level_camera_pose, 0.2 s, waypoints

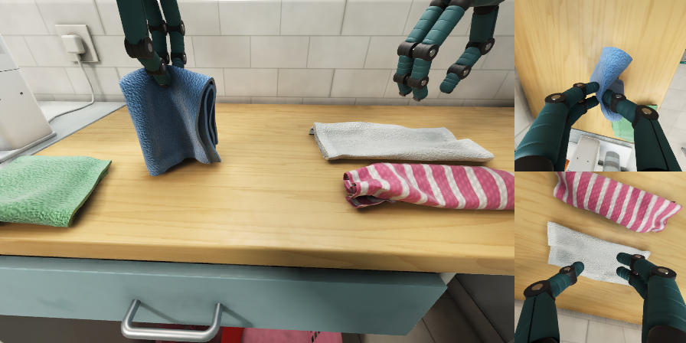R 243 63 320, 0 100 5, -95 2 -31, 46, tips 0 -32 145, 12 31 147, -12 31 147. L -118 44 304, -1 98 22, -4 22 -98, 3, tips 0 11 145, 12 -9 147, -12 -8 146. Base. Head 0 33. Camera 1063, 0 54 84, 100 0 0
R561516330500600505405502469046t500500500i500500500m500500500 L471511326499598522496522402003t500500500i500500500m500500500 B500500500 E500500

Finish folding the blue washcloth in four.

R561517331500600505404501471047 L471513323499597524496524403000t500488495i500511495m500508496
